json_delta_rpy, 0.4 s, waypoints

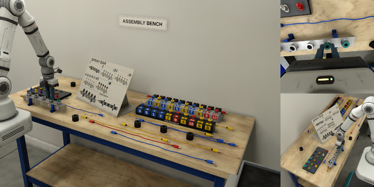R 406 6 83, -1 0 -100, -2 -100 0, 24. Base. Camera -716 -1198 741, 82 43 -38, 47 -88 1

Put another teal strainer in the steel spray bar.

{"arm": {"position": {"x": 0.1, "y": 0.0, "z": -3.2}, "grip": 0.32}}
